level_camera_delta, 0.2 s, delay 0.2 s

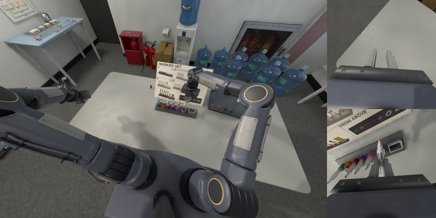R 174 621 493, -3 100 -4, 85 0 -53, 14. L -510 554 466, -19 79 58, 95 0 32, 26. Base. Head 14 56. Camera 760, 0 83 56, 100 0 0

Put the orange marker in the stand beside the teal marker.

R483490500518495494486 L500500500 B500500500 E499500
